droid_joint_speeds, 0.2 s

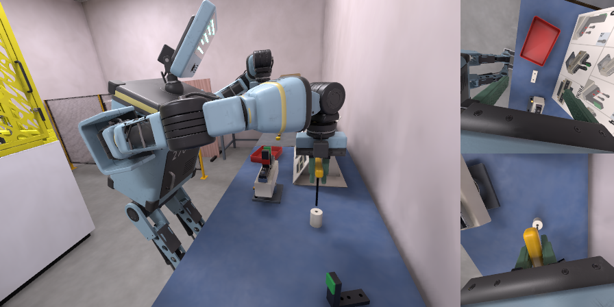R joints 128 20 -99 63 -76 91 -51, 618 -146 153, 0 1 -100, 100 6 0, 17. L joints 145 56 -88 118 119 -105 -20, 383 253 272, 0 -1 -100, 100 6 0, 110. Torso joints 425. Base. Camera 614 -677 430, -39 85 -35, 92 38 -10

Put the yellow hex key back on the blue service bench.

[-0.06, 0.00, -0.04, 0.04, -0.06, -0.06, 0.04, 1.00, 0.00, 0.01, 0.00, 0.01, 0.00, 0.00, 0.00, 0.00, 0.000, 0.000, 0.000, 0.00]
